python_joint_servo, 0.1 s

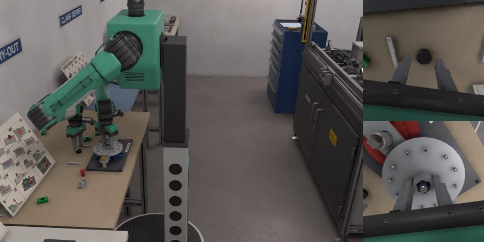R joints 40 11 -105 113 -144 91 50, 215 44 79, -1 -1 -100, -86 51 0, 35. L joints 54 15 -105 96 50 -73 -103, 386 -14 38, 0 0 -100, 26 97 0, 42. Torso joints 905. Base. Camera -230 1693 1009, 4 -90 -43, -100 -5 1
right.servo_j([0.705, 0.195, -1.837, 1.981, -2.510, 1.586, 0.871])
right.gripper.move(0.035)
left.servo_j([0.936, 0.264, -1.836, 1.680, 0.880, -1.271, -1.796])
left.gripper.move(0.042)
torso.move(0.905)
base.move(0.000, 0.000, 0.000)

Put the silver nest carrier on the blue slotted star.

right.servo_j([0.705, 0.195, -1.837, 1.979, -2.508, 1.585, 0.870])
right.gripper.move(0.025)
left.servo_j([0.932, 0.264, -1.838, 1.671, 0.878, -1.264, -1.800])
